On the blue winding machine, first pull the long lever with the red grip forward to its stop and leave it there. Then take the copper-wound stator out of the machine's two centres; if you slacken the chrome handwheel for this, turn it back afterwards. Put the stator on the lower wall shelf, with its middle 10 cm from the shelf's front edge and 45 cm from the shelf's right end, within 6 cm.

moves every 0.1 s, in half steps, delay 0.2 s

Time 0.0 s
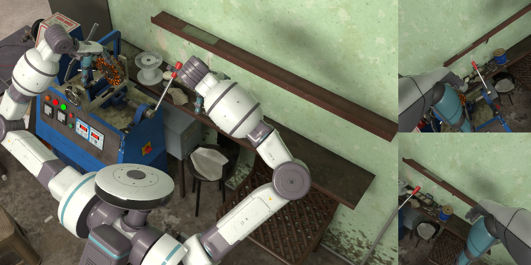C550 R509800544500600500562500578119t521486652i530630654m506630655e569793450 L393821605501600501438501422119t521514652i530370654m506370654e306848550

hold
R500496500 L500496500
R499488498e501498508 L499488498e499488496
R497476497e499492511 L499478498e496476495
R497466499e499482509 L499466498e496464493
R499460498e496474508 L499458498e495454491
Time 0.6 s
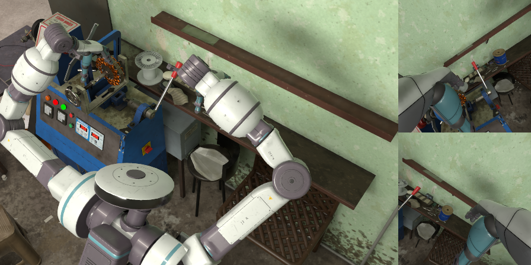C550 R509798543500600500562500578119t521486652i530630654m506630655e568792452 L393818605501600501438501422119t521514652i530370654m506370654e305845550

R499450498e494468506 L499450498e494444489
R500452500e494468506 L500452500e494448489
R500456500502500499500e494466502 L500456500502500499500e495454491
R500462500e497468499 L500464500e496460493
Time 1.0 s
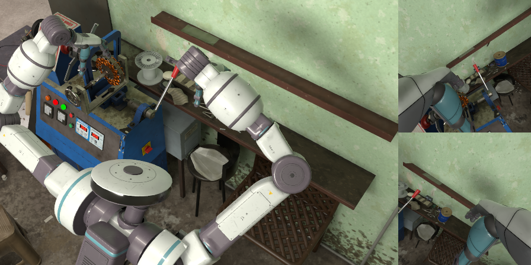C550 R508788543500600500562500578119t521486652i530630654m506630655e567786453 L393808604501600501438501421119t521514652i530370654m506370654e304834548

R500462500e496466501 L500462500e496458493
R500458500e496462501 L500458500e495452491
R500456500e496460499 L500456500e495448491
R499456498e495460498 L499454498e495450491
